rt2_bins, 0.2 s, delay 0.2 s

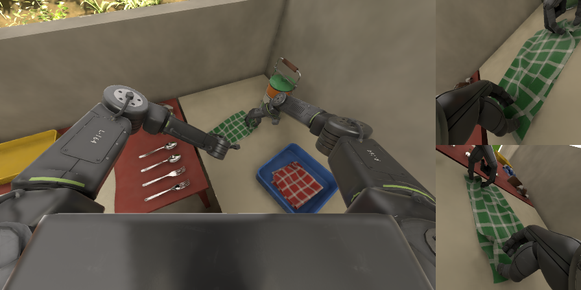R 606 -180 813, 0 1 -100, 30 95 1, 19, tips 13 21 104, 20 53 105, 5 54 105, -8 34 54, -17 33 49. L 462 15 814, 0 0 -100, -95 -30 0, 26, tips 12 -21 104, 20 -59 105, 5 -59 105, -8 -35 54, -18 -33 50. Base. Head 0 60. Camera 120 0 1436, 50 0 -87, 0 -100 0

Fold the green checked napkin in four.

0 128 128 128 128 128 128 191 128 128 128 128 128 128 128 128 128 128 128 128 128 128 128 128 129 131 128 128 128 161 128 128 128 128 128 128 128 128 128 128 128 128 128 128 128 128 128 128 128 128
